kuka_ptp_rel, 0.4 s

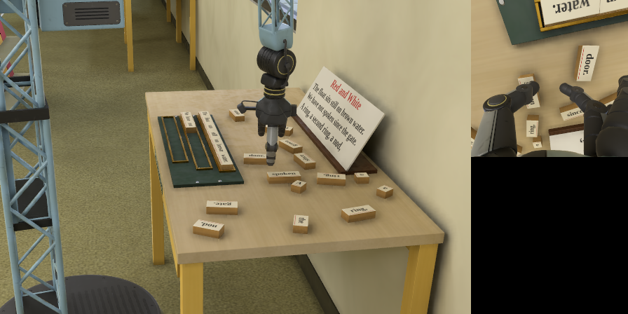R joints 25 65 6 112 -36 5 -53, 576 -162 66, 1 5 -100, 39 92 5, 39, tips 0 -32 176, 30 124 157, 0 30 179, -30 124 157. Torso joints 784. Base. Camera -131 -1734 754, 33 87 -38, 94 -35 2

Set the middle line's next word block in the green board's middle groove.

PTP_REL {A1 7.20, A2 1.93, A3 4.32, A4 -5.12, A5 -5.73, A6 6.15, A7 -9.02}
GRIP(39.0)
